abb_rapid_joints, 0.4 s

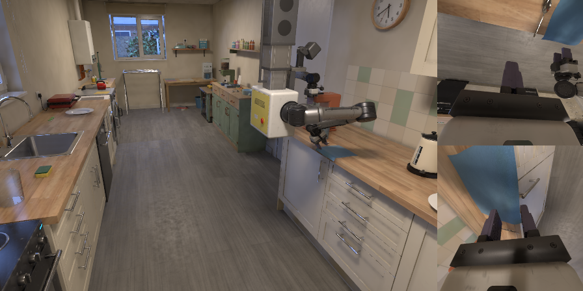R joints 96 19 -123 142 -138 88 42, 345 -78 60, 54 0 -84, -84 0 -54, 38. L joints 129 46 -111 125 -63 83 -108, 389 184 292, 0 0 -100, 0 -100 0, 0. Torso joints 536. Base. Camera -781 -1555 723, 25 90 -36, 96 -27 0
T_ROB_R: MoveAbsJ [95.8,19.1,-123.2,142.3,-138.3,88.1,41.9], vmax, fine, tool0;
T_ROB_R: g_MoveTo 37.9;
T_ROB_L: MoveAbsJ [129.4,46.3,-110.9,125.2,-63.2,82.6,-107.7], vmax, fine, tool0;
T_ROB_L: g_MoveTo 0.0;
Set_torso [535.8];
Set_base [0.0,0.0,0.0];

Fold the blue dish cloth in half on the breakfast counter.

T_ROB_R: MoveAbsJ [87.1,7.2,-138.4,139.1,-163.3,109.9,55.9], vmax, fine, tool0;
T_ROB_R: g_MoveTo 69.9;
T_ROB_L: MoveAbsJ [129.3,46.3,-111.0,125.2,-63.2,82.6,-107.7], vmax, fine, tool0;
T_ROB_L: g_MoveTo 0.4;
Set_base [0.1,0.0,0.0];
